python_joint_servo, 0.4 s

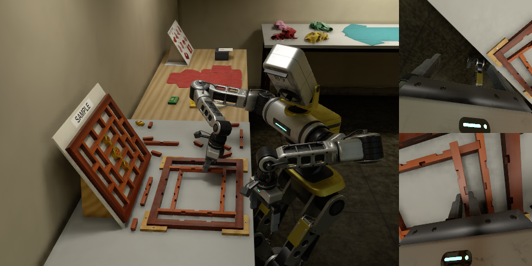R joints 101 38 -103 127 -104 90 119, 383 -143 57, 29 -18 -94, -50 -87 1, 15. L joints -26 125 29 101 121 -83 26, 412 351 179, 0 0 -100, 0 -100 0, 110. Torso joints 346. Base. Camera 1000 1195 1028, -36 -80 -48, -91 42 -2
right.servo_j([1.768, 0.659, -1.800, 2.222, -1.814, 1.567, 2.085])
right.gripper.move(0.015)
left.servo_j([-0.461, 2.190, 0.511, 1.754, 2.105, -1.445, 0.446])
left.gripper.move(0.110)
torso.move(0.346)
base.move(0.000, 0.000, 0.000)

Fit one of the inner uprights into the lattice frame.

right.servo_j([1.758, 0.649, -1.803, 2.219, -1.824, 1.564, 2.094])
right.gripper.move(0.000)
